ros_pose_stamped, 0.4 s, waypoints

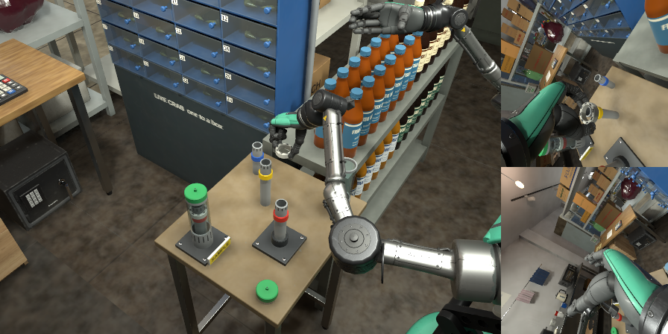R 575 -45 534, -8 99 12, 99 9 -6, 96, tips 15 -12 123, 21 106 124, 4 106 125, -13 107 122, -28 104 102. L 665 159 219, 5 24 -97, -99 15 -2, 40, tips 15 -18 124, 24 -74 125, 7 -73 125, -10 -42 56, -22 -42 51. Camera 102 839 996, 51 -51 -69, -71 -70 -2
right_pose: {position: {x: 0.5754, y: -0.0454, z: 0.5339}, orientation: {x: -0.464, y: -0.475, z: -0.491, w: 0.564}}
right_gripper: {position: 0.0960}
right_thumb: {thumb_x: 0.0150, thumb_y: -0.0120, thumb_z: 0.1231}
right_index: {index_x: 0.0211, index_y: 0.1056, index_z: 0.1242}
right_middle: {middle_x: 0.0040, middle_y: 0.1063, middle_z: 0.1253}
right_ring: {ring_x: -0.0125, ring_y: 0.1067, ring_z: 0.1216}
right_little: {little_x: -0.0281, little_y: 0.1044, little_z: 0.1022}
left_pose: {position: {x: 0.6650, y: 0.1587, z: 0.2192}, orientation: {x: -0.647, y: 0.753, z: 0.074, w: 0.100}}
left_gripper: {position: 0.0402}
left_thumb: {thumb_x: 0.0153, thumb_y: -0.0182, thumb_z: 0.1242}
left_index: {index_x: 0.0235, index_y: -0.0739, index_z: 0.1253}
left_middle: {middle_x: 0.0065, middle_y: -0.0729, middle_z: 0.1252}
left_ring: {ring_x: -0.0101, ring_y: -0.0424, ring_z: 0.0559}
left_little: {little_x: -0.0218, little_y: -0.0415, little_z: 0.0509}

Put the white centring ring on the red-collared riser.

right_pose: {position: {x: 0.5753, y: -0.0453, z: 0.5340}, orientation: {x: -0.464, y: -0.475, z: -0.491, w: 0.564}}
right_thumb: {thumb_x: 0.0149, thumb_y: -0.0120, thumb_z: 0.1231}
left_pose: {position: {x: 0.5700, y: 0.2727, z: 0.1967}, orientation: {x: -0.699, y: 0.704, z: 0.085, w: 0.090}}
left_gripper: {position: 0.0265}
left_thumb: {thumb_x: 0.0158, thumb_y: -0.0295, thumb_z: 0.1225}
left_index: {index_x: 0.0228, index_y: -0.0681, index_z: 0.1244}
left_middle: {middle_x: 0.0064, middle_y: -0.0662, middle_z: 0.1234}
left_ring: {ring_x: -0.0104, ring_y: -0.0423, ring_z: 0.0559}
left_little: {little_x: -0.0213, little_y: -0.0411, little_z: 0.0518}
